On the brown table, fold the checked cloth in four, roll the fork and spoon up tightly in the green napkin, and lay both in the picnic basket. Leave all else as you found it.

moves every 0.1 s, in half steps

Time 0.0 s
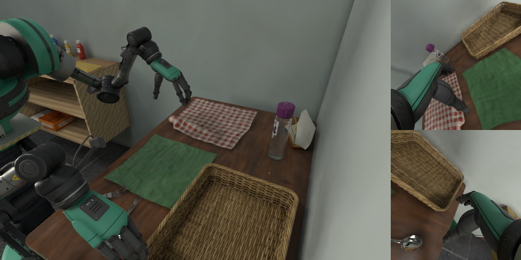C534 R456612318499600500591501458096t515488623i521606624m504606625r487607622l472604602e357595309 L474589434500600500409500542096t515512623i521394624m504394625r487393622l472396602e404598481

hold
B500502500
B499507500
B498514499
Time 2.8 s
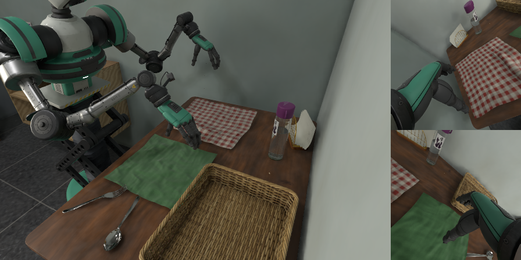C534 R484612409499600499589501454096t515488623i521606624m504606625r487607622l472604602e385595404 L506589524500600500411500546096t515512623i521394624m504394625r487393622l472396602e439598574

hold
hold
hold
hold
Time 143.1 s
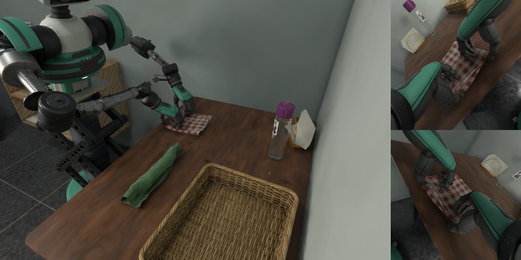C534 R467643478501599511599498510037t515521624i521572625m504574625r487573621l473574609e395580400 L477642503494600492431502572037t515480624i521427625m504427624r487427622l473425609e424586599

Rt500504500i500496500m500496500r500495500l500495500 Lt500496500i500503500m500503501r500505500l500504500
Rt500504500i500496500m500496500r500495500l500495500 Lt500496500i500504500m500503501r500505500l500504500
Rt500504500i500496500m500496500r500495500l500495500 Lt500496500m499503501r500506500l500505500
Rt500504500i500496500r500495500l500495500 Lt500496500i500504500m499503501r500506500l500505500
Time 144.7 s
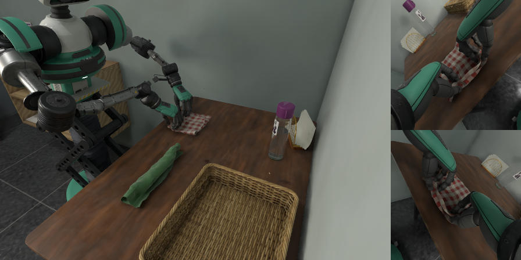C534 R467642478500599511599499511009t516538625i521556627m504569625r487562622l472552609e395580401 L477642503494599492431501573013t516462626i522438626m505429625r487452622l473451610e424586599

Rt504539478i497474488m500489497r501493497l500504500 Lt499494499r500495500l499496500
Rt503536480 Lt501483493i499509497m499503499r500488500l500487500
Rt503535480m500495498r500495498 Lt503470485i499517494m500508498
Lt504465479i499521492m500511498
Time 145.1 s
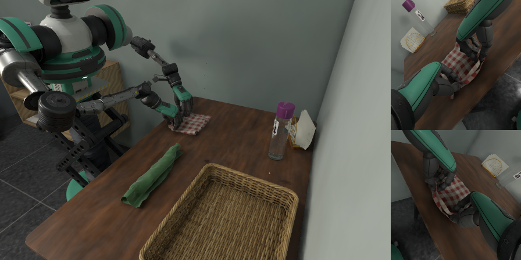C534 R467642478500599511599499511001t517542624i523554627m504563623r488560621l472556610e395580401 L477642503493599492431501573004t516454624i522440625m504430624r487443621l473440610e424586599

Rt503535480m500495498l500499500 Lm500509498
Li497520492
Lt504471482m500506498r500499500l500501500
Li494520491
Li495521491
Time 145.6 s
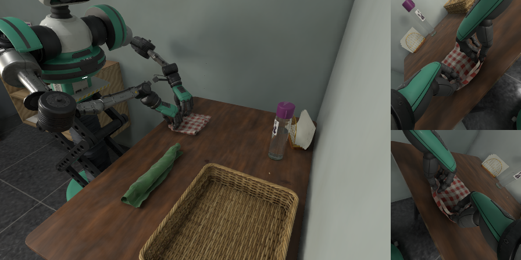C534 R467642479500599511599499511001t517542624i523554627m504563623r487560621l472555610e395580401 L477642503493599492431501573000t514450622i523439626m504435623r487441621l473439610e424586599

hold
hold
R502500499500500500500t504535480i496474488 L502500499500500500500
hold
Rt504535480 L503502501
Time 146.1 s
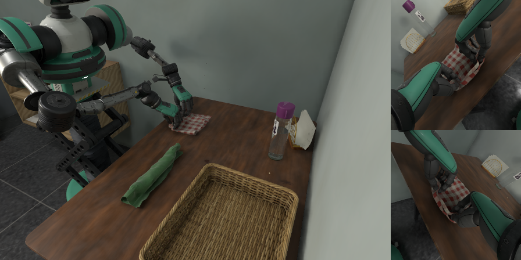C534 R467642479500599512599498511000t516544624i522555627m504561623r487558621l472555610e395580401 L476642502493599491431502573000t512450621i520439626m504435623r487441621l473439610e424586599

Rl500499500
hold
R500500500500500500500t504535480m500496499 L500500500500500500500
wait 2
Ri496472487
R500500500 L500500500
hold
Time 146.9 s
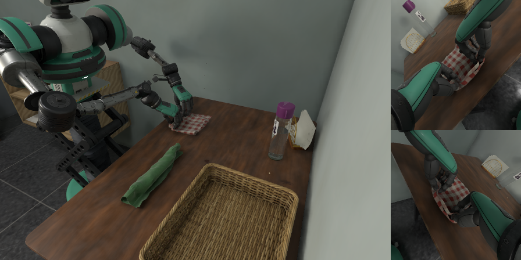C534 R467642479500599512599498511000t516544624i523555627m504561623r487558621l472554609e395580401 L477642502493599491431502573000t512450621i520439626m504435623r487441621l473439610e424586599

hold
L500500500
hold
Rt503529484i496477490m501497499r500499500l500502500 Lt507478487i500518493m500504499r500498501l500498500
Rt501507495i498495497m501504501r500506501l499507500 Lt505499497i500505497m500499500r500493501l499492500
Rt499483501i499512499m500510502r500510501l499517500 Lt503523503i500492500m500494502r500487500l500491500
Rt499476501i499517499m500511502r501510500l499515500 Lt503529503i499487500m500492502r500488500l501491500
